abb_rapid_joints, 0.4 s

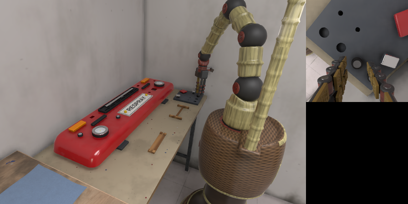R joints 56 16 36 91 0 37 -101, 338 -454 858, 0 0 -100, 72 -70 0, 38. Torso joints 192. Base. Camera 69 958 1471, 37 -81 -46, -90 -43 3
MoveAbsJ [55.8,15.9,36.1,91.1,-0.4,36.6,-101.3], vmax, fine, tool0;
g_MoveTo 37.6;
Set_torso [192.2];
Set_base [0.0,0.0,0.0];

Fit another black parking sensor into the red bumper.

MoveAbsJ [55.8,17.3,36.8,90.6,-0.4,35.0,-100.7], vmax, fine, tool0;
Set_base [0.1,0.0,0.0];
